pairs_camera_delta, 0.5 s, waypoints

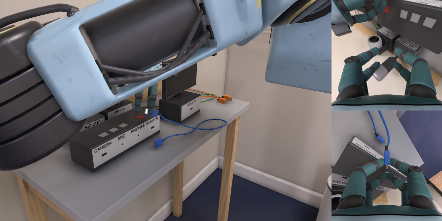R -62 -6 758, -13 99 9, 13 11 -99, 5, tips 19 -10 130, 19 11 131, -19 5 130, -19 -4 129. L -188 -62 694, 7 28 96, -44 87 -23, 31, tips 19 23 131, 19 -23 131, -19 -23 131, -19 23 131. Base. Camera 417, 0 -92 -40

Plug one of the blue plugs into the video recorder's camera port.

R: position x=-41 y=-64 z=+16 rotation rx=-24.9 ry=+28.3 rz=+7.3 grip=-5 thumb thumb_x=+0 thumb_y=+24 thumb_z=-14 index index_x=+0 index_y=-39 index_z=-29 middle middle_x=+0 middle_y=-35 middle_z=-28 ring ring_x=+0 ring_y=+34 ring_z=-28 | L: position x=+52 y=+0 z=+5 rotation rx=-0.1 ry=-0.1 rz=+0.5 grip=+1 thumb thumb_x=+0 thumb_y=+0 thumb_z=-1 index index_x=+0 index_y=+0 index_z=-1 middle middle_x=+0 middle_y=-1 middle_z=-1 ring ring_x=+0 ring_y=+1 ring_z=-1 | base forward=+1 left=+0 turn_left=+0.1
